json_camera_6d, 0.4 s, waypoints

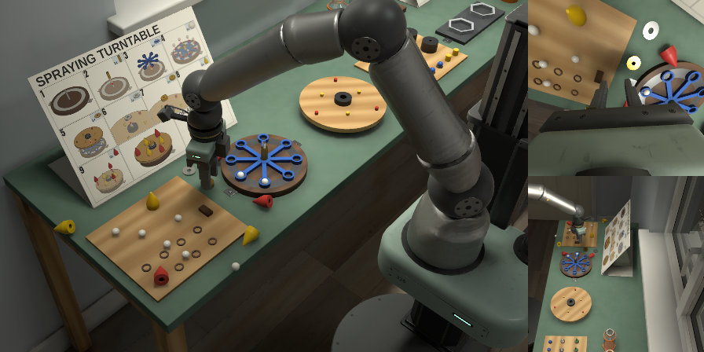R -115 2 1302, -1 72 69, 27 -67 69, 31. Camera 978, 1 -72 -69
{"arm": {"position": [-0.115, 0.002, 1.302], "rotation": [-0.962, -0.193, 0.193, 0.273, -0.667, 0.694], "gripper": 0.031}}

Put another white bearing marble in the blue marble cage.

{"arm": {"position": [-0.183, 0.041, 1.262], "rotation": [-0.962, -0.195, 0.192, 0.273, -0.667, 0.693], "gripper": 0.030}}
